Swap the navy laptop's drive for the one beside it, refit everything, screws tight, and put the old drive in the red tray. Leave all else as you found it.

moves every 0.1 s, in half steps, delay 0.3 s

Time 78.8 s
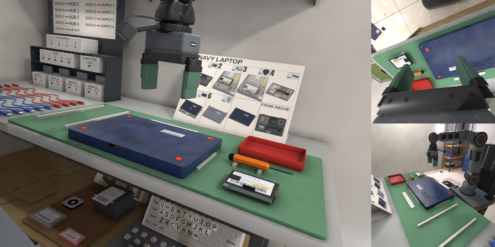C516 R494521374500600499420500561094e420470332

hold
R500496500
R500488500e500488500
R500476500e500474500
R500466500e500462500
R500456500e500458500
R500446500e500456500
R500448500e500456500
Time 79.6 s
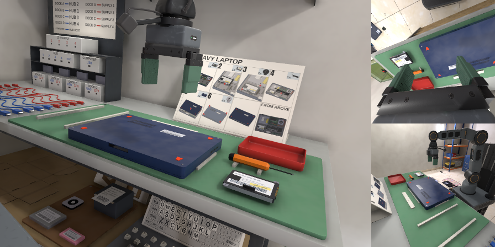C516 R494516374500600500420500561094e420466332

R500452500e500456500
R500456500e500456500
R500456500e500456500
R500456500e500456500
R500456500e500456500
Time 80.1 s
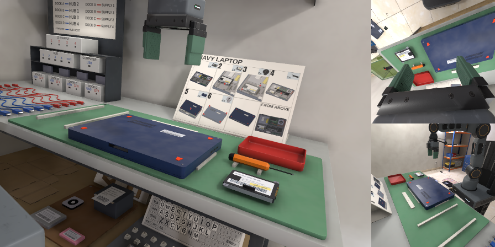C516 R494503374500600500420500561094e420454332

R500456500e500456500
R500456500e500456500
R500458500e500456500
R500458500e500456500
R500458500e500456500
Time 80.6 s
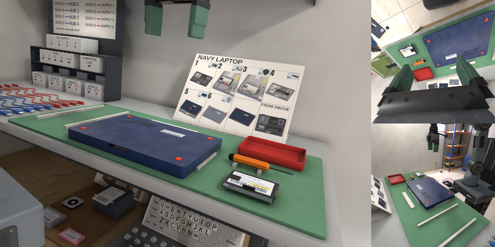C516 R494491374500600500420500561094e420442332

R500456500e500456500
R500458500e500456500
R500458500e500456500
R500462500e500456500
R500472500e500460500
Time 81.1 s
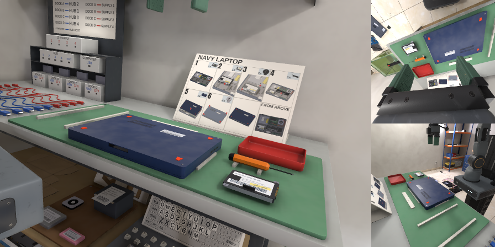C516 R494480374500600500420500561094e420431332

R500484500e500476500
hold
hold
hold
B500500497
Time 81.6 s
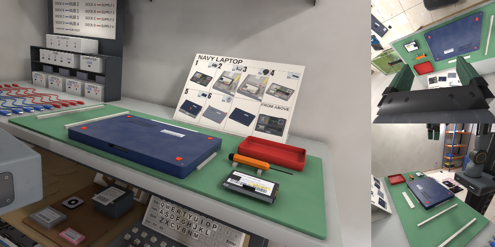C516 R494474374500600499420500561094e420423332

B500500490
B500500481
B500500473
B500500465
R502500499 B500500458
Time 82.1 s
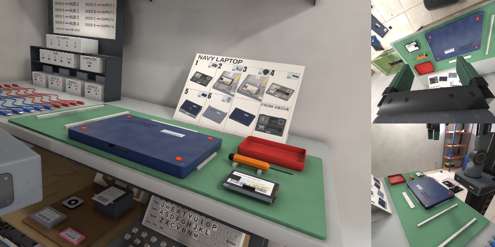C516 R496474372500600499422500563094e421423332

B500500451
B500500445
B500500439
B500500434
B500500429
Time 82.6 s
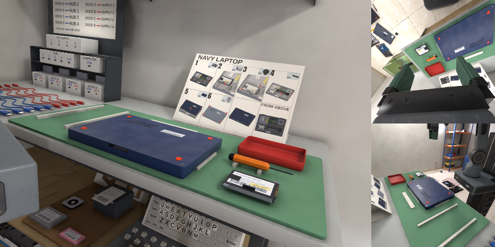C516 R503474356500600500433500574094e423423329

B500500425
R499500498 B500500421
B500500418
B500500415
B500500414
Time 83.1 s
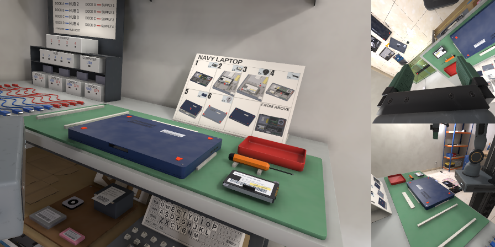C516 R510474329500600500454500589094e426423324

B500500413
B500500413
B500500413
B500500415
B500500418
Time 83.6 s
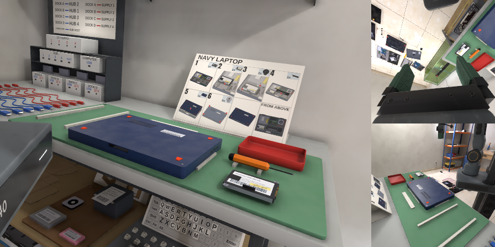C516 R509474295500600500484500599094e427423316

B500500422
B500500425
B500500429
B500500434
B500500441
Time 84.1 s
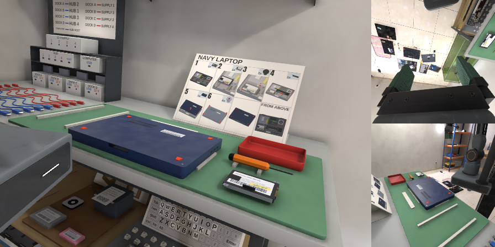C516 R498474265500600500514500599094e426423310

B500500447
B500500454
B500500460
B500500468
R503498501 B500500476
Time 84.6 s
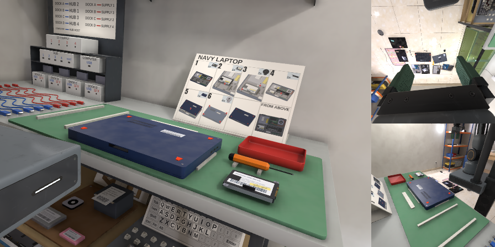C516 R486474247500600500534500594094e424423305

B500500484
R501500502 B500500491
B505500497
B516500500
B532500501
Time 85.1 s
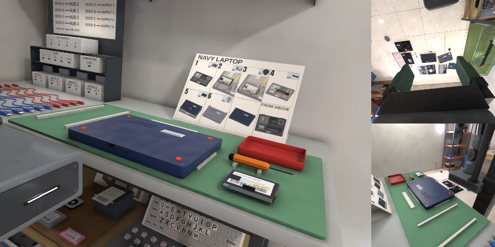C516 R480474240500600500542500591094e424423303

B545500501
B554500501
B557500501
B555500500
B547500500
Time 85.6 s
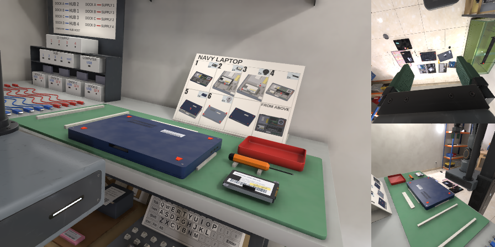C516 R496474233500600500542500591094e440423296

B535500500
B519500500
B506500502
B500500508
B499500516
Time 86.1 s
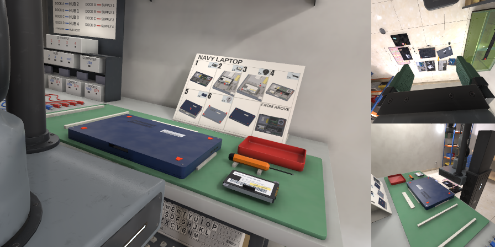C516 R516474224499600500542500591094e459423287

B500500525
R503500501 B500500533
B500500541
B500500547
B500500554
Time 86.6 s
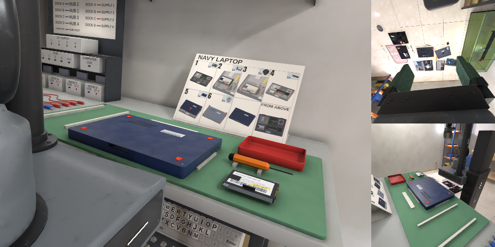C516 R521474230500600500536500593094e460423289

B500500560
B500500566
B500500571
R501500502 B500500575
B500500579
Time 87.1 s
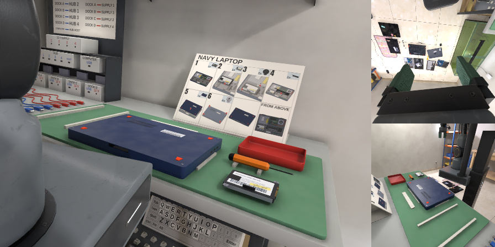C516 R533474248500600500516500599094e462423293

B500500582
B500500585
B500500586
B500500587
B500500587
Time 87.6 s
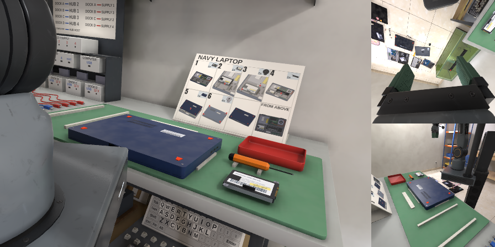C516 R544474277500600500487500599094e463423300

B500500586
B500500584
B500500581
B500500578
B500500575
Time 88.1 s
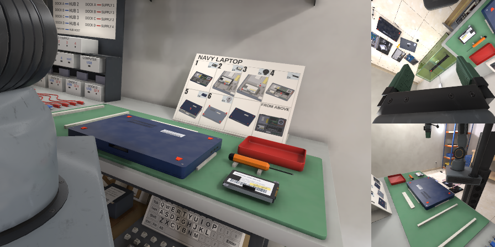C516 R547474307500600500460500592094e462423306

B500500570
B500500564
B500500558
B500500552
R499500498 B500500545
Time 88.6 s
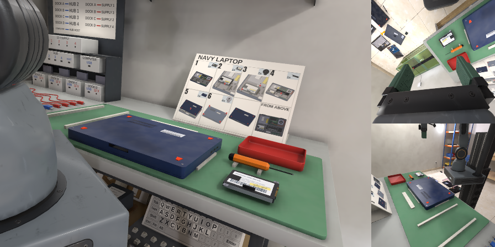C516 R540474338500600499435500576094e459423313

B500500537
R502500499 B500500529
R502500499 B500500521
B500500513
hold
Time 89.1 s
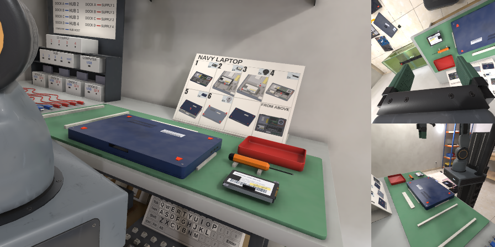C516 R533474353500600500424500565094e457423316

R502500499
hold
hold
hold
R504526511500484500460
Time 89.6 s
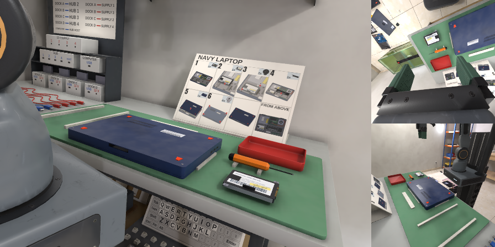C516 R532474355500600500422500563094e457423316

R512554525500464500460
R519582538500446500460
R523598545500434500500
R523608549500428500460
R524610551500428500460
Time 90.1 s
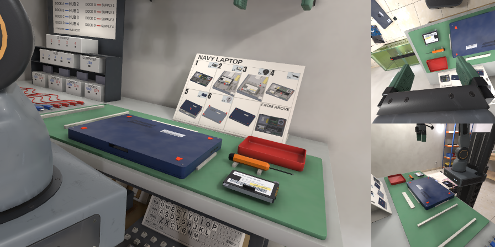C516 R534484360500600499410500544085e461424319

R522610552502428499468
R521610550502426499500
R524610551502426499500
R524610551502426499500
R523610549502428499500
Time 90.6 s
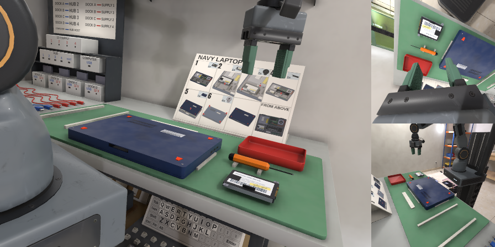C516 R540513373499600499402499479044e475429330

R520608548502428499500
R507602537501434497500
R496590525501442497500
R490566515502456499500
R490544508500472500500
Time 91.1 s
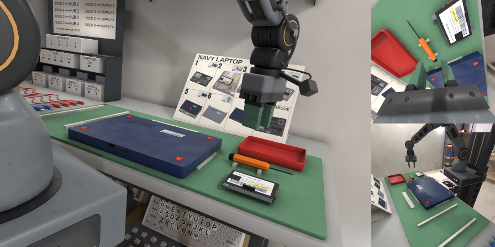C516 R545541385500600500435499424035e490442343

R495522503500486500500
R498508501
hold
hold
hold
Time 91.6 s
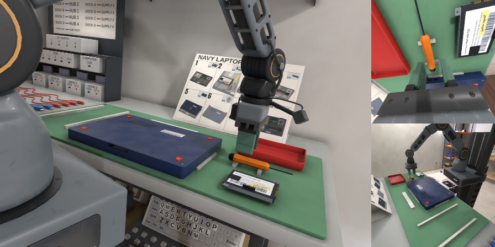C516 R543552387500600500454500411035e493446347

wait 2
R489516513500502500500
R481532524500504500500
R487540521500504500500
R496536509
R500522500
hold
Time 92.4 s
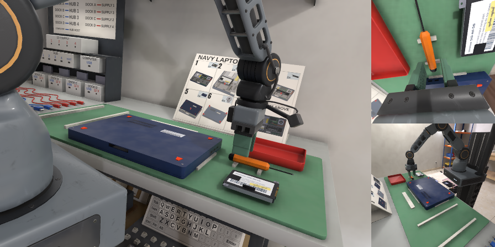C516 R541556390500600500452500412035e493449350

hold
R500498500
hold
hold
R500502500
R500504500
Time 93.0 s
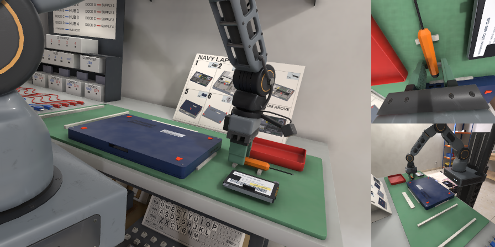C516 R541560390500600500452500412035e494451351

R500506500
R500508500
R500508500
R500508500
R500508500
R500500500
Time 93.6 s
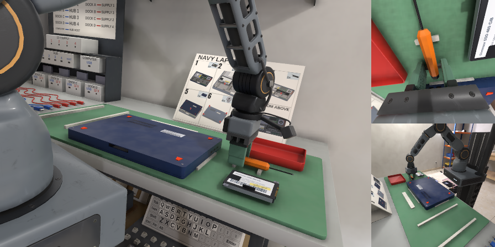C516 R541561390500600500452500412035e495451352

hold
hold
hold
hold
hold
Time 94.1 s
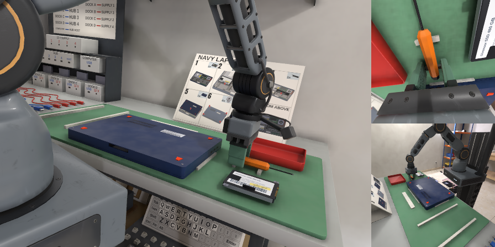C516 R541561390500600500452500412035e495452352

R500498500
R500498500500500500497
R500498500500500500496
hold
R500500500500500500497
hold
R500500500500500500497
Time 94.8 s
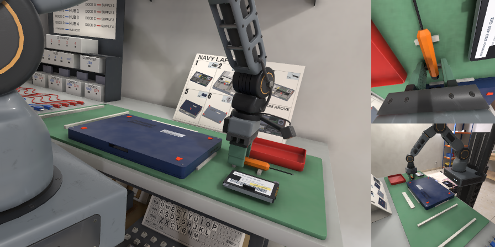C516 R541561390500600500452500412031e495451351

hold
R500500500500500500497
hold
R500500500500500500497
hold
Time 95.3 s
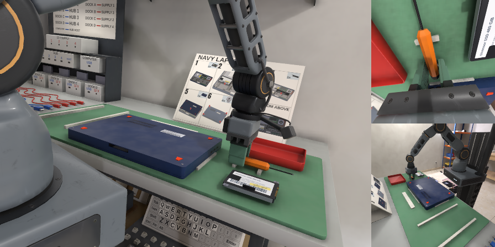C516 R541561390500600500452500412022e495451352

R500500500500500500497
hold
hold
R500500500500500500496
R500500500500500500509
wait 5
R500476500
R497452502502500503500
R485446506508500514500
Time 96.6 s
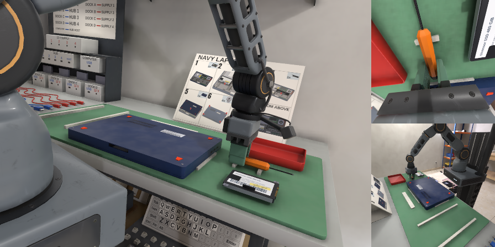C516 R541561390500600500452500412018e495451351

R473456513513498527500
R467466518517498534500
R465470519519498538500
R464474518521498538500
R466474517521498538500
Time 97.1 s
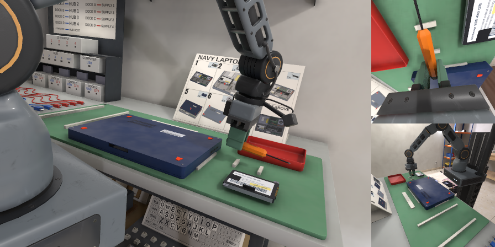C516 R536550393484598508453500412018e493447348

R466476517519498538500
R469482515517498534500
R484502509513500523500
R498518501506500510500
R505518497502500503500
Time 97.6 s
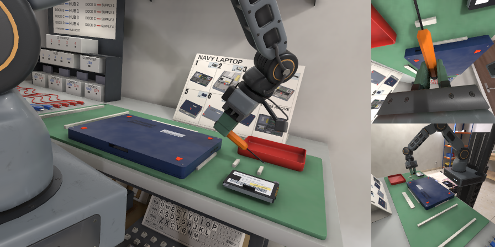C516 R527544397453585524454500411018e496449347

R509506495500500500500
R512492493497500495500
R516484491493500488500
R522476490490500483500
R525470488490500478500
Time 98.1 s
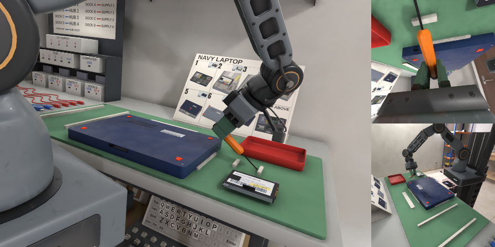C516 R528546397450583526454500411019e498451347

R532468484488500475500
R537466480487500473500
R541470479484500472500
R543474478484500472500
R546480479487500473500
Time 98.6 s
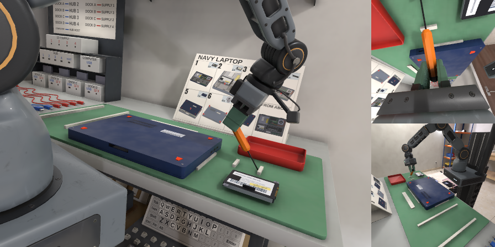C516 R534539394465592518454500411019e495446345

R546484476487500473500
R543488478486500476500
R538492481488500479500
R531496485492500482500
R523498487494500485500
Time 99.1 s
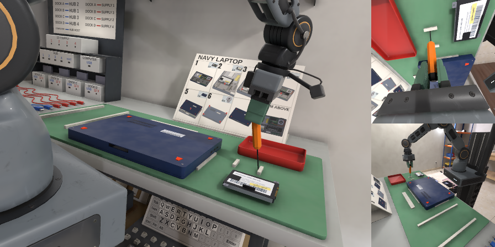C516 R547533387490599505454500411019e491442342

R512504493
R503510498
R502516499
R499520498
R498518501
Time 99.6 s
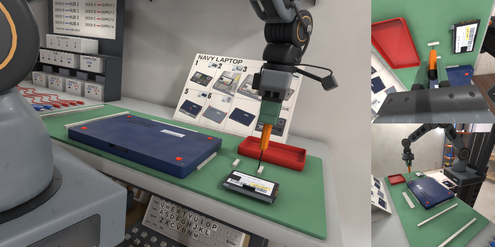C516 R552533385500600500454501411019e491442342

R498514501498500501500
R498510501
hold
hold
hold
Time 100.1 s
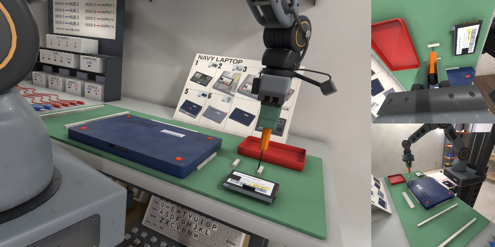C516 R552536385500600500454500411019e492443343

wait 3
R499504498500500500490
hold
hold
R500504500
hold
hold
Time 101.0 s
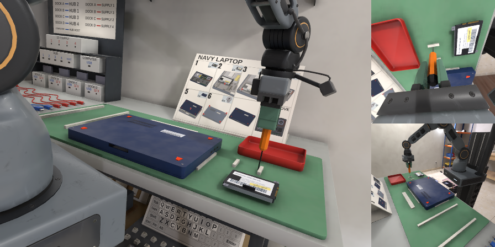C516 R552536385501600500454501411018e492443342

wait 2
R498490501
R495476503501508502500
R491456509501544502500
R486446519500582500500
R469450547500602500500
R451462573501606502500
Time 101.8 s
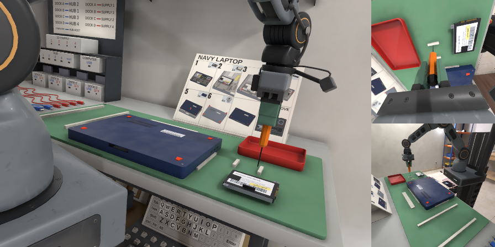C516 R551531385500600500443500418018e490441342

R440474590501606502500
R440484593501606502500
R444490584501606502500
R453494572501606502500
R466504551501606502500
